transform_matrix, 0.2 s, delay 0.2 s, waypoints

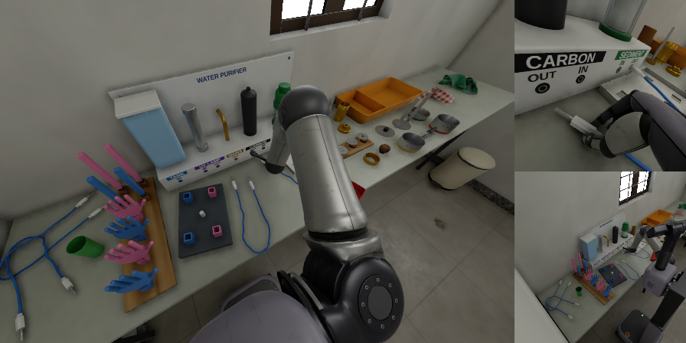R 539 -326 12, 42 19 -89, 41 -91 0, 3, tips 14 26 104, 13 48 105, 6 37 60, -8 34 53. Base. Head -29 53. Camera 115 -37 624, 53 -29 -80, -48 -87 0
matrix: 0.814 0.405 0.417 0.539 0.360 -0.914 0.185 -0.326 0.456 0.000 -0.890 0.012; gripper: 0.003; thumb: 0.014 0.026 0.104; index: 0.013 0.048 0.105; middle: 0.006 0.037 0.060; ring: -0.008 0.034 0.053
base: 0.000 0.000 0.000
head: -0.505 0.924

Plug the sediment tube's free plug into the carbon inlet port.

matrix: 0.848 0.326 0.417 0.539 0.292 -0.945 0.146 -0.328 0.442 -0.003 -0.897 0.025; gripper: 0.000; thumb: 0.015 0.046 0.097; index: 0.017 0.029 0.096; middle: 0.006 0.037 0.056; ring: -0.008 0.034 0.050
head: -0.508 0.924
